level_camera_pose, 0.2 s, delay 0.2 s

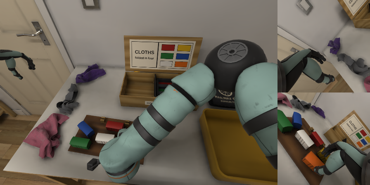R -58 483 186, 0 100 0, -1 0 100, 43, tips 13 12 104, 18 67 105, 3 67 105. L -463 322 423, 0 100 -1, -16 0 -99, 50, tips 13 -8 105, 18 -70 106, 4 -70 105. Base. Head 5 38. Camera 564, -1 73 68, 100 1 0
R486621297500600500499500600043t500500500i500500500m500500500 L384581356500600499484500401050t500500500i500500500m500500500 B500500500 E500500

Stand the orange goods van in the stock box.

R486622296500600500499500600043m500501500 Lt500499500
